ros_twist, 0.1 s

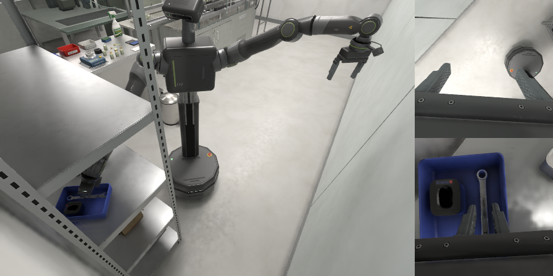R 648 -536 998, -2 -49 -87, -100 4 0, 26. L 472 642 1378, 0 0 -100, 0 -100 0, 110. Camera 1185 -112 1810, -69 15 -71, 18 98 3

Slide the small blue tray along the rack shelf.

right_twist: {linear: {x: 0.001, y: -0.039, z: 0.111}, angular: {x: 0.03, y: 0.00, z: 0.45}}
right_gripper: {position: 0.026}
left_twist: {linear: {x: 0.000, y: 0.000, z: 0.000}, angular: {x: 0.00, y: 0.00, z: 0.00}}
left_gripper: {position: 0.110}
